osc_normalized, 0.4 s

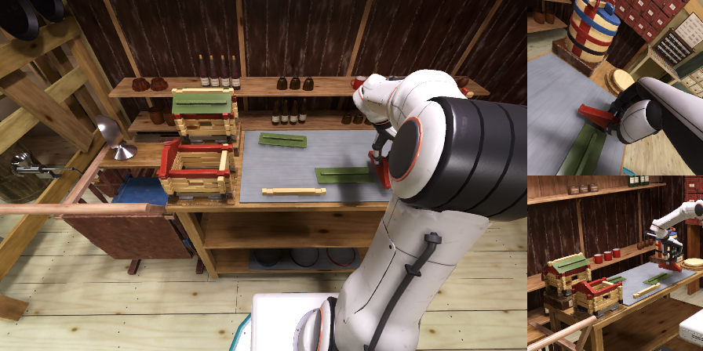R 568 -267 101, 1 -1 -100, 1 -100 1, 13, tips 21 51 176, 33 85 178, 9 85 178, -14 60 80, -31 59 72. Base. Camera 20 155 634, 67 0 -74, -1 -100 0

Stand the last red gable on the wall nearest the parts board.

[-0.020, 0.555, 0.132, 0.000, 0.000, 0.000, 0.99, 0.000, 0.000, 0.000, 0.000, 0.000, 0.000, 0.000, 0.000, 0.000, 0.000, 0.000, 0.000, 0.000, 0.000, 0.000, 0.000, 0.000, 0.000]
